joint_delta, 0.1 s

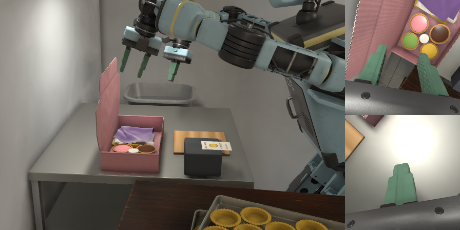R joints 131 49 -106 104 101 -60 -2, 546 -186 174, 25 34 -91, 82 -57 1, 0. L joints 130 24 -89 67 88 -89 -37, 660 167 288, 33 0 -94, -93 -17 -33, 45. Torso joints 434. Base. Camera 509 1333 580, 2 -94 -35, -100 -3 3

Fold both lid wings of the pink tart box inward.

R502500501500501499500500 L521477488463503514455497 T499 B500500500
